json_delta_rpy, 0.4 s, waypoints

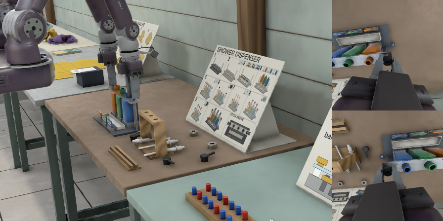R 416 -75 139, 0 0 -100, -9 100 0, 26. L 414 165 139, 0 0 -100, 31 95 0, 26. Base. Camera -171 -1864 615, 35 89 -28, 92 -39 -7

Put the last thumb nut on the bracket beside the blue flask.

{"right": {"position": {"x": -0.3, "y": 0.0, "z": -1.8}, "rotation": {"roll": 0.1, "pitch": -0.1, "yaw": 0.0}, "grip": 0.00}, "left": {"position": {"x": 0.1, "y": 0.2, "z": -1.3}, "rotation": {"roll": 0.1, "pitch": 0.3, "yaw": 0.0}, "grip": 0.00}, "base": {"forward": 0.1, "left": -0.1, "turn_left": 0.0}}
